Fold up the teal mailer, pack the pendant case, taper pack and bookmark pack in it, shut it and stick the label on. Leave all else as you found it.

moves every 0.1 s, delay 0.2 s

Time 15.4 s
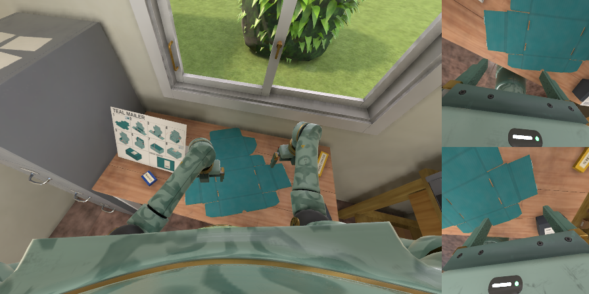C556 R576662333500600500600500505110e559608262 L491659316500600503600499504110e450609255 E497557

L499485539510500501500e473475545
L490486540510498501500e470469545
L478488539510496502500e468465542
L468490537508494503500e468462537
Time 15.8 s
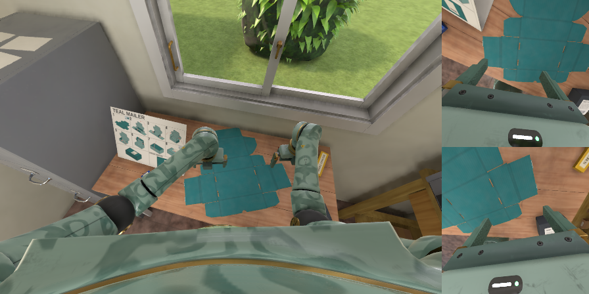C556 R576662333500600500600500505110e559608262 L494653331500598518600500502110e441601272 E497557

L463490535507493503500e471462531
L463490530505492502500e476466523
L468491523504493502500e481473515
L478494514503495501500e488482509
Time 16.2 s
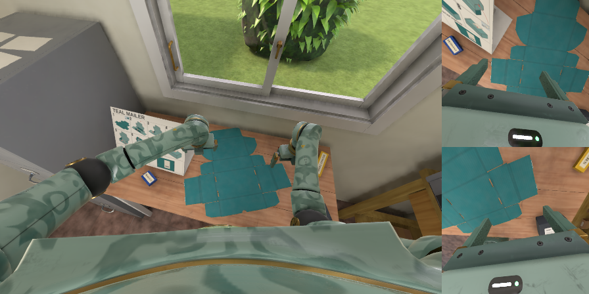C556 R576661333500600500600500505110e559608262 L482649347494595530599503510110e428585288 E497556

L489497506
hold
hold
hold
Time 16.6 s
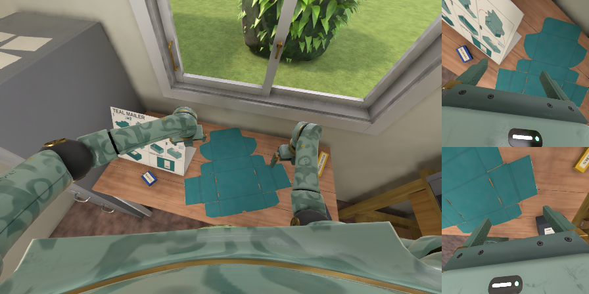C556 R576662333500600500600500505110e559608262 L472647354490594533598504518110e422577292 E497556

hold
hold
L501499499
hold
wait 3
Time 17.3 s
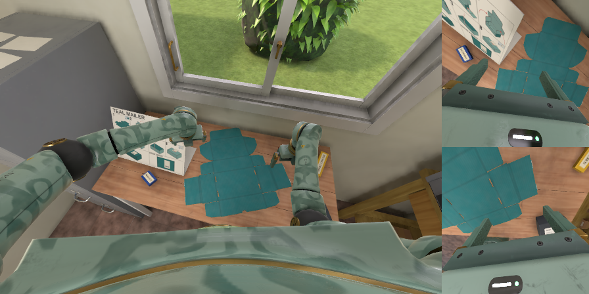C556 R576662333500600500600500505110e559608262 L472647354490594533598504517110e422577292 E497557

R503499501500498498500
R507497503501496494500
R512495505502494490500
R516493507502491486500e507501499
R520489510502489482500e510501499
R522485513503486478500e510501498
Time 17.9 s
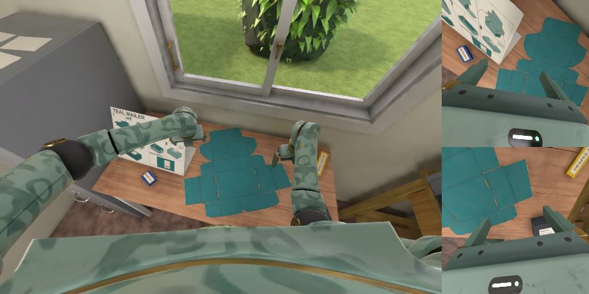C556 R579661334508600502599491510110e560608262 L472647354490594533598504517110e422577292 E497556

R523480517504483474500e510501497
R521474520505480471500e512501497
R518468524505478468500e513501497
R511462527505475465500e515501497
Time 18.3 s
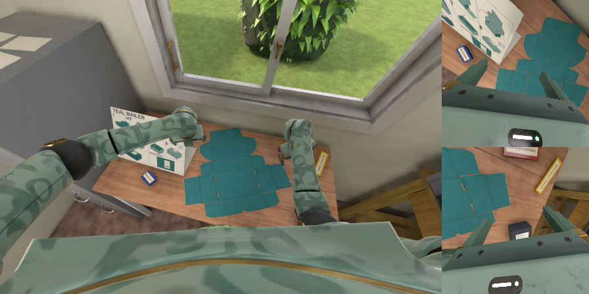C556 R588655340538592511587460528110e564608261 L472647354490594533598504517110e422577292 E497556

R502455530506472462500e517501496
R491447535507467458500e520500496
R475439540507461453500e524498498
R456435542507456448500e529495501
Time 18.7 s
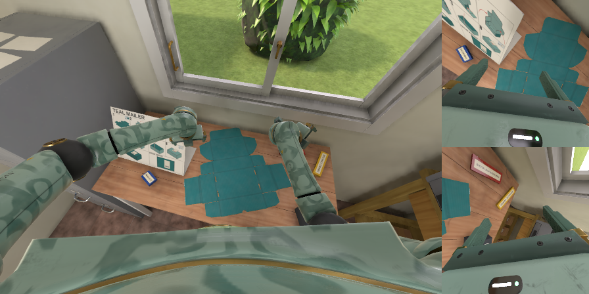C556 R593638351570561537541423549110e570609260 L472647354490594533598504517110e422577292 E497557

R440440538506454447500e531493503
R431452530504455448500e532491505
R429467520503458450500e532488508
R432481511502461451500e532486509
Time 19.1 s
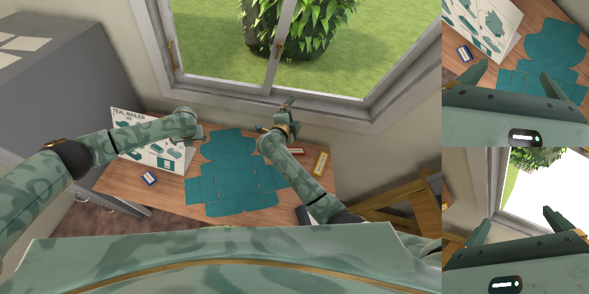C556 R575612368556505583450422538110e581607260 L472647354490594533598504517110e422577292 E497556

R436495502501462452500e532484509
R441510492501463452500e532482509
R449524482501464452500e531481509
R460537473500465452500e530480507
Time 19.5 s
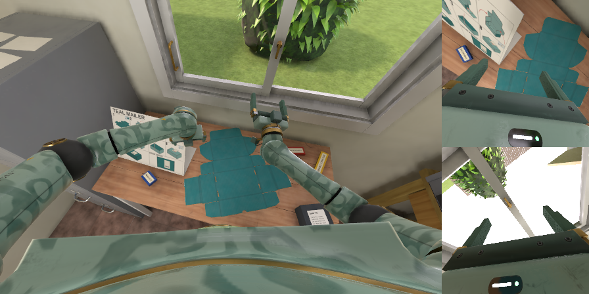C556 R546604374494483598402481491110e594602264 L472647354490594533598504517110e422577292 E497557

R473547465499466452500
R487553460499467453500
R500553459501467454500
R510547463505467455500e519481505
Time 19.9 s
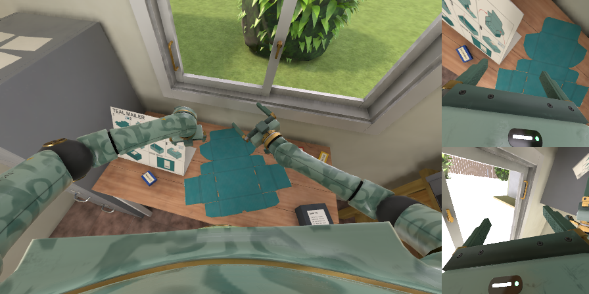C556 R528619363442508581430545445110e606594266 L472647354490594533598504517110e422577292 E497556

R516538471509468456500e513486505
R520529480512467457500e508488507
R526522488514468459500e505490508
R530515496515469461500e503491507
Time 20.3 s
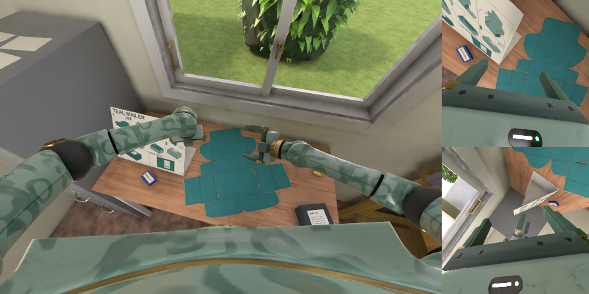C556 R531640347429548551502574433110e614586268 L472647354490594533598504517110e422577292 E497556

R534512500513471463500e502492507
R538509504511474465500e502493507
R539505506509477468500e502494506
R538501507508480470500e501494505
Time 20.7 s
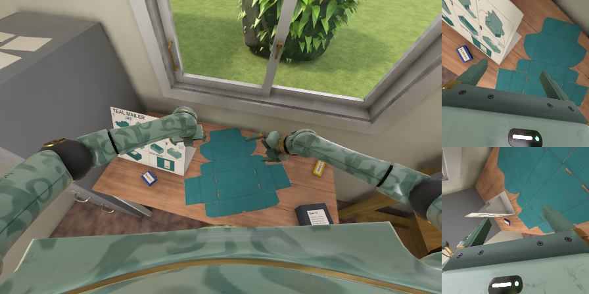C556 R544648344447577535570563466110e616583271 L472647354490594533598504517110e422577292 E497556

R536498508506482473500e501495505
R533495508504485476500e501496504
R530495507503487480500e501496503
R525494506503490483500e501496502
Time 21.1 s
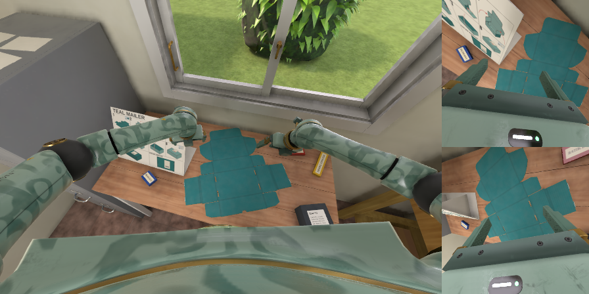C556 R560649347475591533596527498110e617580273 L472647354490594533598504517110e422577292 E497556

R520494505502493486500e500498502
R514495503501495490500
R507497502500497495500
R503499500500499498500
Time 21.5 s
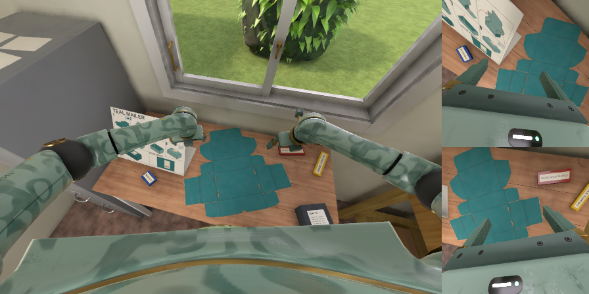C556 R572647349494594534599501515110e617579274 L472647354490594533598504517110e422577292 E497556

hold
hold
hold
hold
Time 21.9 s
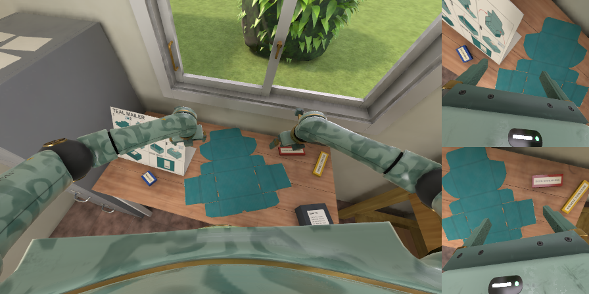C556 R574647350498594534598496517110e617578275 L472647354490594533598504517110e422577292 E497557

R500500518500499500460 L500499500500500500460
R499500536500499500460 L500499500500500500460
R499499545500500500460 L500500500500500500460
R499499541 L499500500500500500460
R499498525501500500460 L500500499500500500460
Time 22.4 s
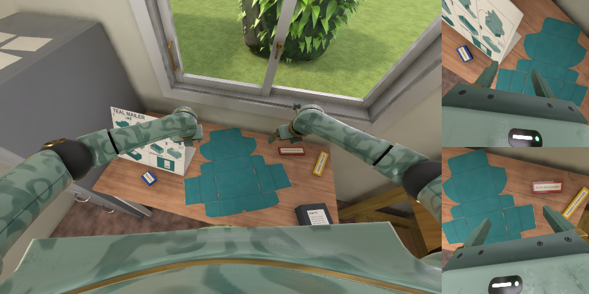C556 R573647360498594534598496518110e613579279 L472646354490594533598504517056e422577292 E497557

R500498508501500500460 L500499499500500500470
R501498501501500500460
R501499500501500500470
R500500500 L500500500
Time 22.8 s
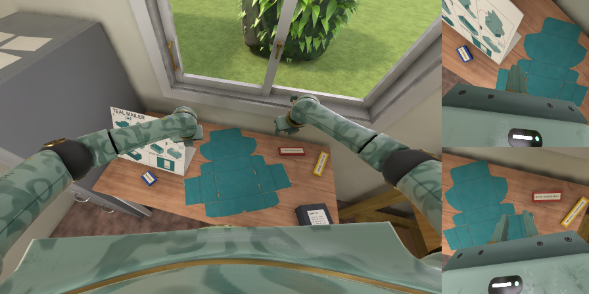C556 R574647368498594534598496518019e606579286 L472647354490594533598504517000e422577292 E497556

hold
hold
hold
hold
hold
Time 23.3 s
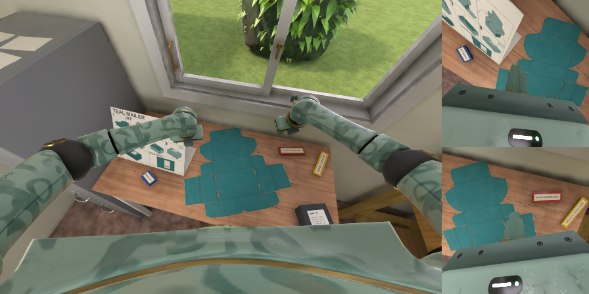C556 R574647369498594535598496518000e606579286 L472647354490594533598504517000e422577292 E497556

R500501500 L500501500
R500505500e498508500 L500505500e501510497
R500511499e498516499 L500511499e502521495
R500517499e499522499 L500517499e502528494
R500520500e498524499 L500521500e502530495
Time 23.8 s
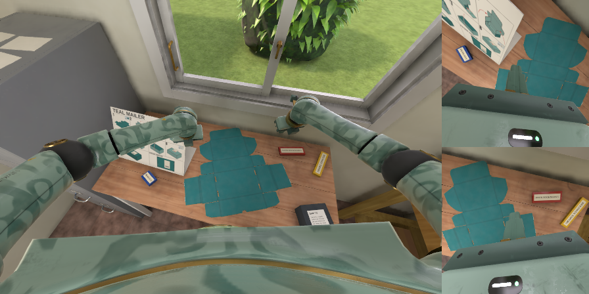C556 R574647369498594535598496518000e605579286 L472647354490594533598504517000e423578292 E497556

R500526500e496527499 L500526499e504532494
R500525500e497526499 L499525500e503530495
R499522499e499524500 L499521500e502527497
R499520499e500523500 L500520499e501526497
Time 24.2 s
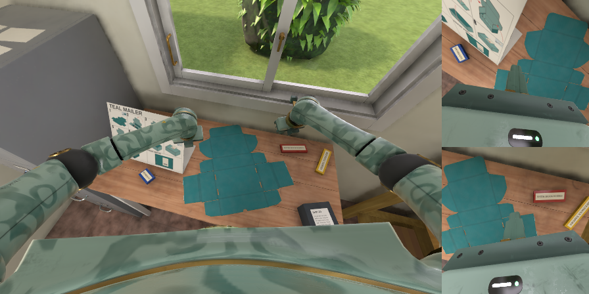C556 R574648368498594535598496518000e604581284 L472648353490594533598504518000e424583288 E497557

R500520499e499523500 L501520499500500500500e502526497
R500519499e499522500 L500520500e502525498
R500518500e500521500 L500518500e501524498
R500519500e500522501 L500519499e501525498
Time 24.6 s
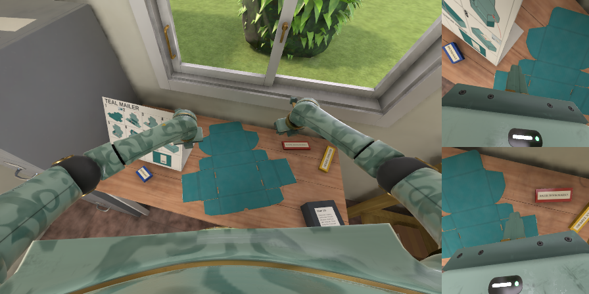C556 R574649367498594535598496518000e604583283 L472648353490594533598504518000e424585286 E497557

R500520500e500523500 L500521499e501526498
R500521500499500500500e500523500 L500522500e502527498
R500521499e500523501 L500521500e502527498
R500519500e501523500 L500519500e501526498
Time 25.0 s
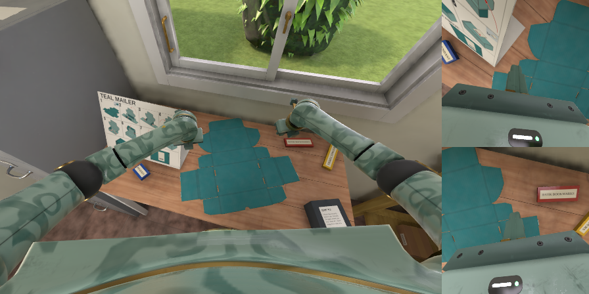C556 R574649366498594535598496518000e604583282 L472649351490594533598504518000e425587284 E497556

R500519500e501523499 L500519500e501527498
R500521499e501524499 L500521499e502528497
R500522499e501524499 L500521499e503529496
R500520500e501524499 L500519500e504529495
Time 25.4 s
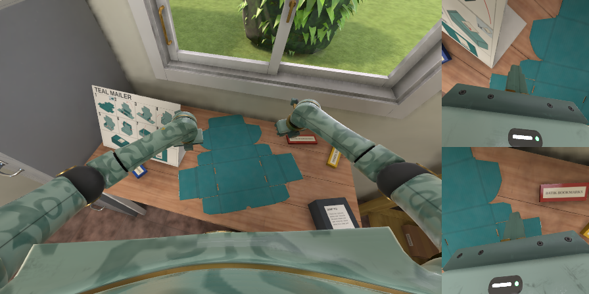C556 R574648365498594534598496518000e604584281 L472648350490594533598504518000e426590282 E497556

R500515500e502523499 L500516500e504529496
R500510500501500500500e503519499 L501511499e504526496
R500504500e502511499 L500505499e505517495
Le504507496
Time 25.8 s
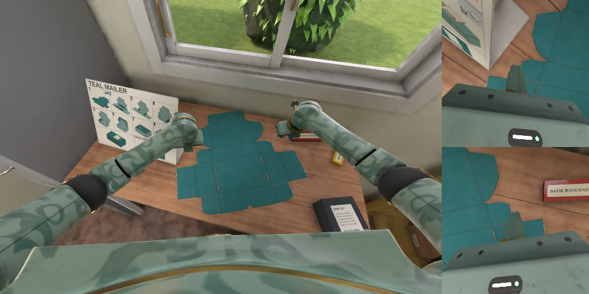C556 R574648363498594534598496518000e605585279 L472648348490594533598504518000e427593278 E497556

hold
hold
hold
hold
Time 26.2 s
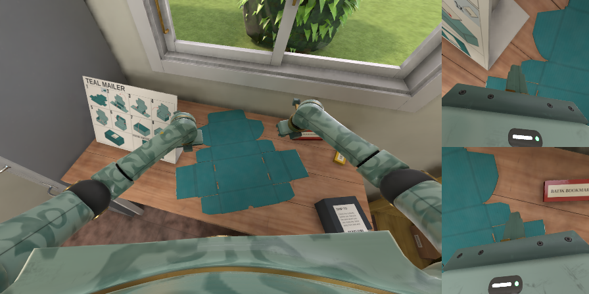C556 R574646362498594535598496518000e606586278 L472646348490594533598504518000e428595276 E497557

E492500
E478500
E467500
E471499
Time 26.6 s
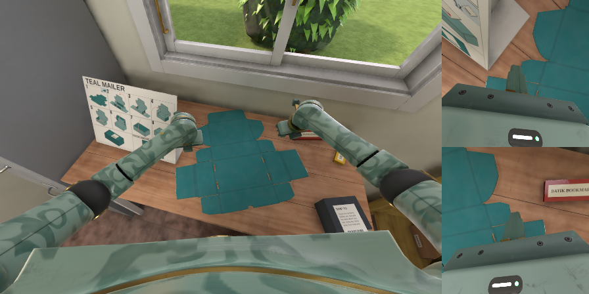C556 R573646363497594535598496519000e605586279 L471646347490594533598504518000e428595276 E497556

hold
hold
hold
hold
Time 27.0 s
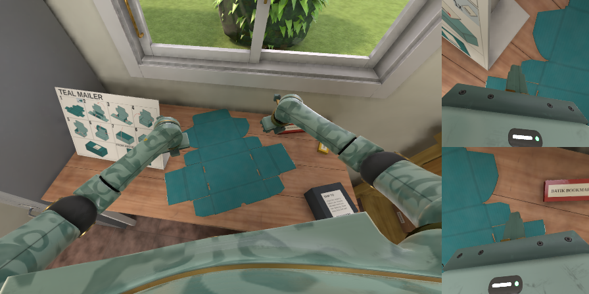C556 R557646370493594534595496530000e599586290 L458646343486594531595504530000e424595266 E490556

hold
hold
R501511504 L500510498
R501522508500501500500 L500521496
R500527509 L500526496500501500500
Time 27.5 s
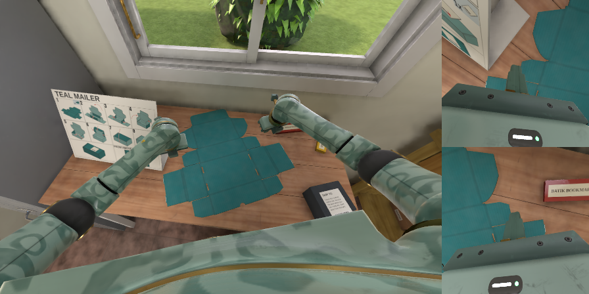C556 R556647370493594534595496531000e599586291 L457647342486594531595504530000e423595266 E490556

R499526507500501499500 L501525497
R499527503 L502525498
R498526500500500500500 L502524499
R498519499 L501517500
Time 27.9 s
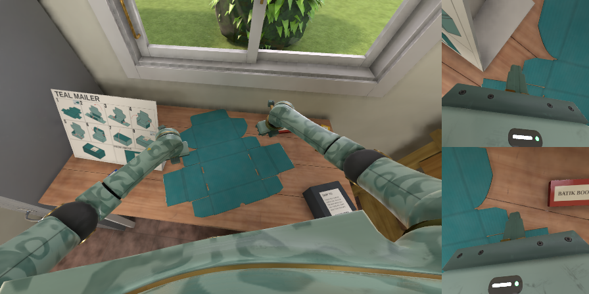C556 R556658374494594534595495530000e592588292 L458658341486594531595505530000e425597264 E490556

R499510500 L501510500
R500506500 L501506499
R500506499 L500506499
hold
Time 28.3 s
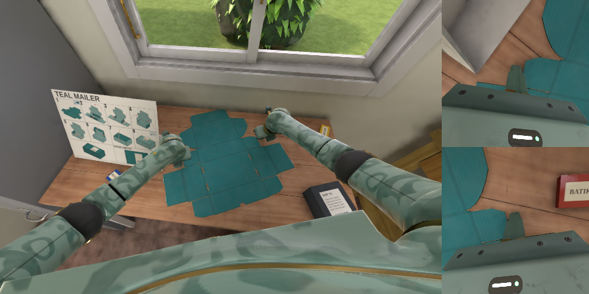C556 R555665374494594534595496530000e587590293 L458665341486594531595504530000e427597264 E490556

hold
R497505498 L503503501
R495504498 L506502502
R492503497 L509502503
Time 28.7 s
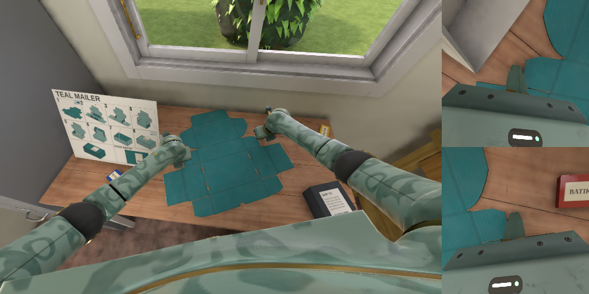C556 R555665374494594534595495530000e587590294 L458665341486594531595504530000e427598265 E490556

R489501496 L509501503
L507501502
hold
hold
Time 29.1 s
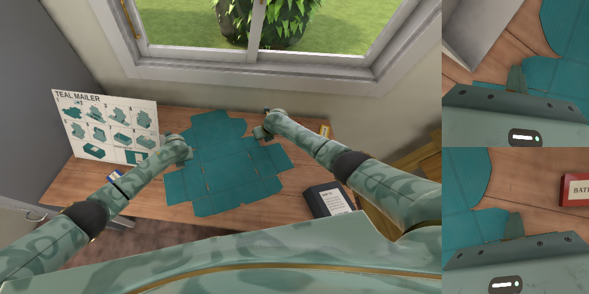C556 R553665373495594534595495530000e586590293 L460665341486594531595505530000e429597265 E490556

R497495500 L503494501
R495487499 L504487502
R491477498 L508477503
R489475496 L511475503
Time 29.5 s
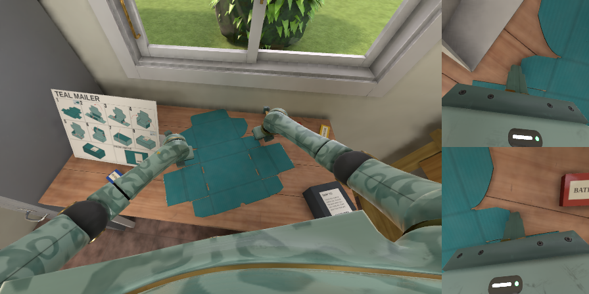C556 R553664373495594534595495530000e587590293 L461663341485594531595505530000e430597265 E490556

R497493499 L503493500e497498501
R507515502 L493514497e493500497
R506522502 L493521498e497501497
R501515500 L499515500e503501500
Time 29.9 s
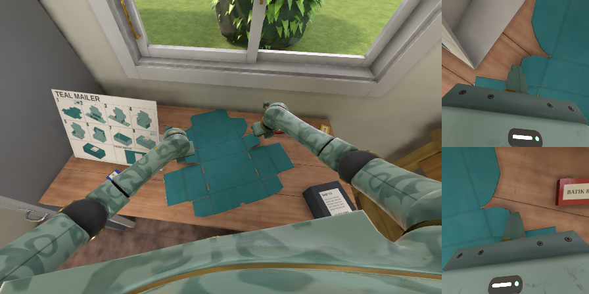C556 R552659373495594534595495530000e589589293 L461659342485594531595505530000e429597266 E490556

R496499498 L505499501e503500502
R493484497 L508483502e501499502
R486475496499500503500 L514475504501500497500e501498503
R481474494498500506500 L519474505502500494500
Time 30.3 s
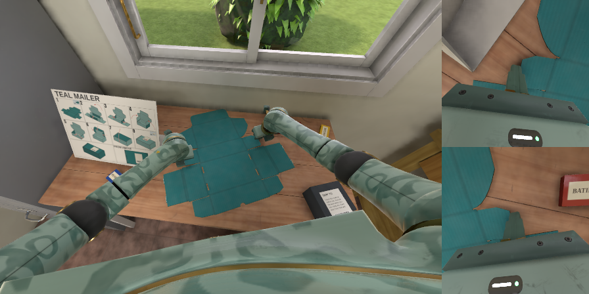C556 R553662373495594534595495530000e587590292 L461662342485594531595505530000e429597265 E490556

R475478492497500509500 L525478507503500491500
R470485491496500511500 L530484509503500489500
R465495489492499510500 L535493510499501487500
R466499489489499507500 L534499511495501488500
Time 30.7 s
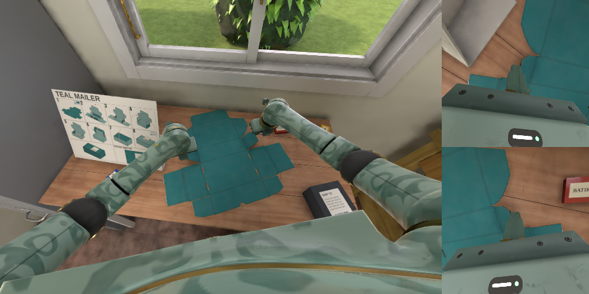C556 R546652371487594531596503529000e590589293 L468652344493594534595496530000e429597267 E490556

R466506488492499504500 L533506509496501492500
R469513489 L531512509
R474518491 L526518507
R479520493 L521519506
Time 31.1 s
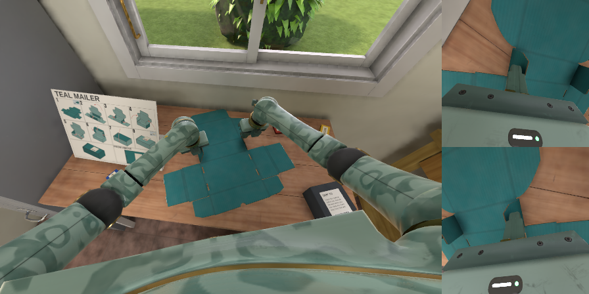C556 R531653366478596520594515529000e583589295 L483653348506595529594485529000e438594271 E490556

R486517495 L513517504
R492513497 L507513502
R497510498 L504510501
R498507498 L502506500
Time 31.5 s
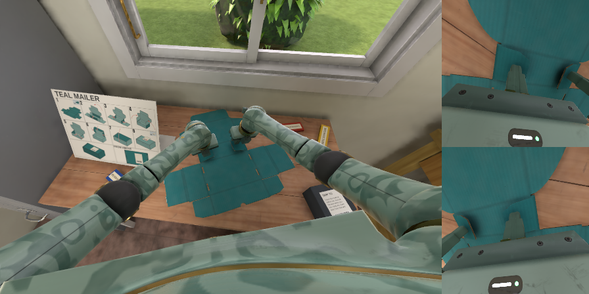C556 R523661363478596520594515529000e575592294 L491661350507595529594485529000e448592275 E490556

R499504499 L501503500
R500503497 L500503498
R502503489 L503503489
R505501480 L504501480
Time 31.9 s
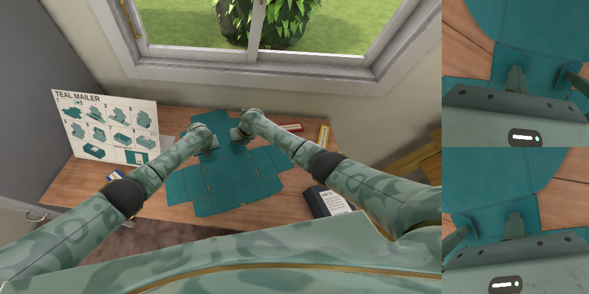C556 R523663364478595521594515529000e574593294 L491663351506595530594484529000e451591276 E490556

R509491484 L499492481499500501500e485509490
R513480497500500498500 L490480490499500502500
R520474506501500496500 L481474494498500504500
R527476508501500494500 L473477491497500505500
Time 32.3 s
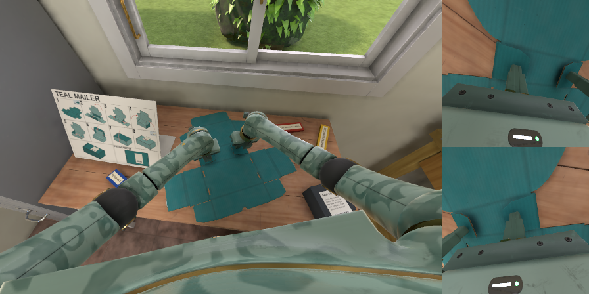C556 R525660358479595521594515530000e579594291 L491660345506595530595485529000e446595272 E490556

R537484506501500495500e525489502 L465485484497500505500
R545494501500500496500 L462494475498500504500
R542500485499500497500 L473500463498500503500
R535502469500500497500 L487502454497500503500
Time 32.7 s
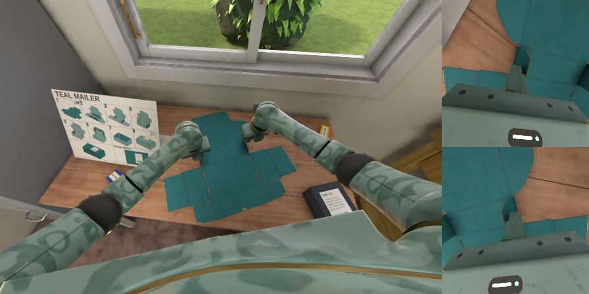C556 R539652361486596522595507530000e588591291 L479652340500596527595492529000e437597268 E490556

R531503460500500497500 L497502449497500503500
R529503458499500497500 L501502448498500503500e489513468
R527503457499500497500 L501503448498500503500e490511468
R527504457499500496500 L500504448497500503500e492510467
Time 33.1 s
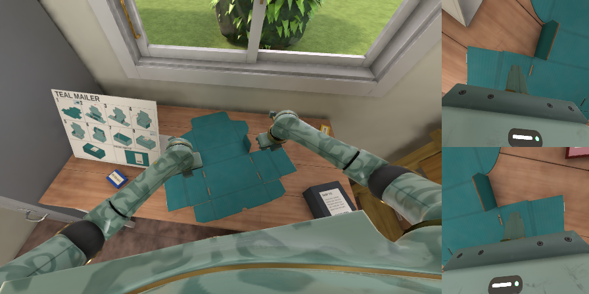C556 R554653348490597522595503530000e603589283 L474653321496597524596496529000e428603256 E490556

R528504457500500496500 L500504448497500503500e494509467
R528503457500500497500 L501503447498500503500e494508466
R528503457499500497500 L501503447498500503500e495506465
R526503461499500497500 L501503452497500502500e497504468
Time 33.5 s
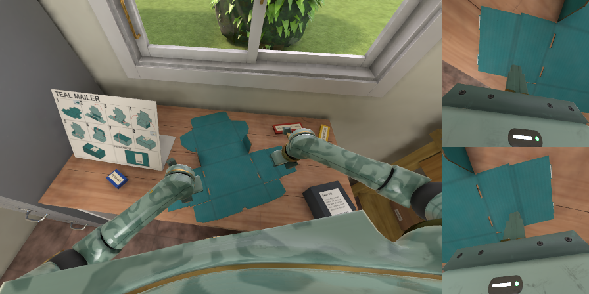C556 R565655329495597522596498530000e618584270 L475654299493597521596501529000e424607242 E490556

R516502476 L500502470e499502480
R505501492 L500501489e500501493
L499500499500500501500e501501499
Le501500501
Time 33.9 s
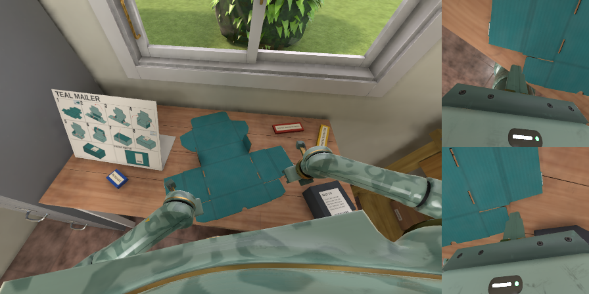C556 R574656316498598522595496530000e627577262 L475655283491598519596504529000e422609230 E490556

hold
R500502499 L501502500
R499516501 L502517502500499500500
R498529502 L503529504
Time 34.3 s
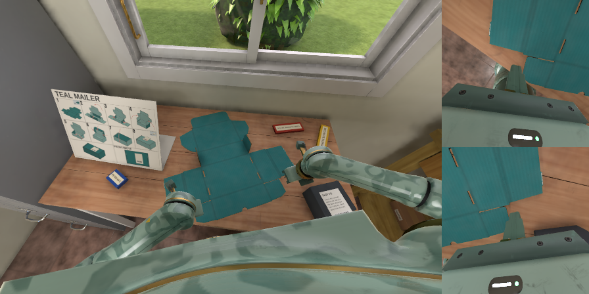C556 R574656316498598521595496530000e628577262 L475655283490598519596504529000e423609229 E490556

R497525501 L503524504
R497513499 L503513502
R494504498 L506505501
R491501497 L508501502
